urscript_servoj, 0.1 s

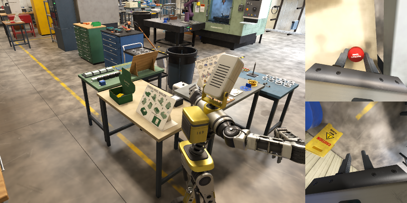R joints 112 56 -123 123 83 -67 66, 399 -223 177, 17 0 -99, 0 100 0, 32. L joints 58 68 -113 20 139 -63 -149, 283 721 15, 0 0 -100, 100 -1 0, 47. Torso joints 463. Base. Camera -579 -990 1120, 21 85 -48, 97 -24 0
servoj([1.9556, 0.9709, -2.1492, 2.1445, 1.4511, -1.1673, 1.1602]) # right
rq_move(181) # right
servoj([1.0075, 1.1868, -1.9734, 0.3449, 2.4292, -1.1021, -2.5944]) # left
rq_move(147) # left
set_torso([0.463])
set_base([0.000, 0.000, 0.0000])

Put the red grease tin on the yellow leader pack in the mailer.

servoj([1.9558, 0.9723, -2.1495, 2.1457, 1.4502, -1.1671, 1.1602]) # right
servoj([1.0726, 1.2320, -1.9934, 0.4263, 2.3750, -1.0914, -2.5561]) # left
rq_move(158) # left
set_base([0.000, 0.000, -0.0001])
